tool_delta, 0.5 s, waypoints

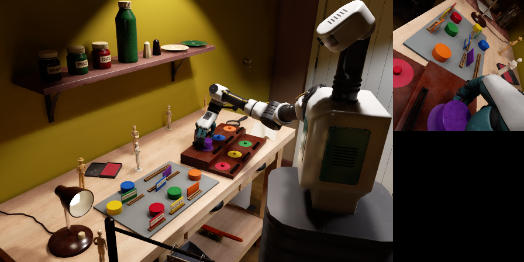R 63 713 1438, -2 100 1, -64 -1 -77, 48, tips 14 15 124, 24 78 125, 6 78 125, -10 43 56, -22 42 51. Base. Camera 1684, 1 42 91, 100 -2 0

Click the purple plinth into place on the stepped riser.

R500499510500500500485t504532492i498484497m500483496r500500500l501499500 B500500500
